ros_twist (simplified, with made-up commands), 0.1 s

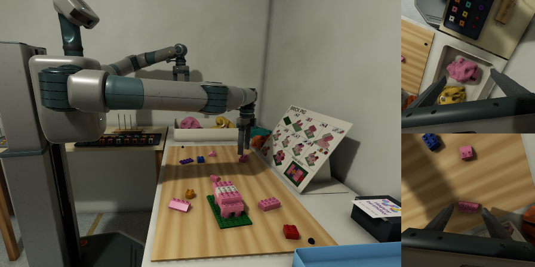R 749 -38 64, -1 -1 -100, 71 71 -1, 82. L 539 480 291, 0 0 -100, -35 94 0, 128. Base. Camera 279 -931 429, 26 92 -28, 96 -27 2

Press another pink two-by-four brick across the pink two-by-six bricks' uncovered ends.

right_twist: {linear: {x: 0.000, y: 0.000, z: 0.000}, angular: {x: 0.00, y: 0.00, z: 0.00}}
right_gripper: {position: 0.082}
left_twist: {linear: {x: 0.000, y: 0.000, z: 0.000}, angular: {x: 0.00, y: 0.00, z: 0.00}}
left_gripper: {position: 0.128}
cmd_vel: {linear: {x: 0.000, y: 0.000}, angular: {z: 0.00}}
